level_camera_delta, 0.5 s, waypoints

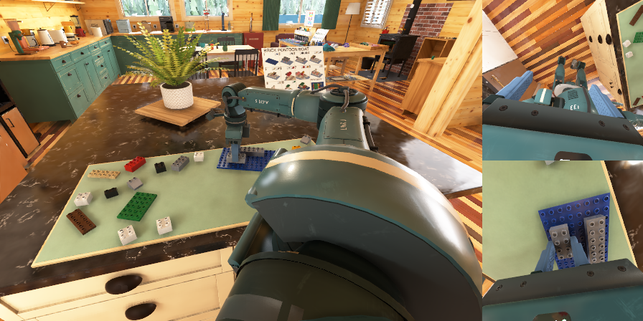R -17 409 617, 0 100 0, 12 0 99, 31. L -326 -29 -110, 0 100 0, 44 0 90, 110. Base. Head -64 35. Camera 458, 0 57 82, 100 0 0

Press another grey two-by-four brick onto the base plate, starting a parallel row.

R502508500500500500470 L500500500 B500500500
